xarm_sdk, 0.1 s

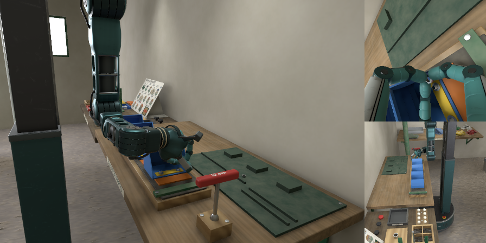R 285 -164 922, 65 21 -73, -69 -24 -68, 7, tips 0 -6 135, 13 7 136, -13 7 136. Base. Camera -74 -758 1242, 47 84 -26, 88 -48 4
arm.set_servo_cartesian([284.9, -163.5, 922.4, -137.0, -0.3, -71.4])
arm.set_gripper_position(42)
arm.move_thumb(0.0, -6.1, 134.7)
arm.move_index(12.9, 7.4, 136.0)
arm.move_middle(-13.0, 7.5, 135.9)
base.move(0.0, 0.0, 0.0)

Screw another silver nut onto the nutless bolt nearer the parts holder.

arm.set_servo_cartesian([277.0, -158.6, 919.2, -137.1, -0.3, -71.6])
arm.set_gripper_position(0)
arm.move_thumb(0.0, -5.0, 133.9)
arm.move_index(9.4, 5.5, 134.0)
arm.move_middle(-9.4, 5.5, 133.9)
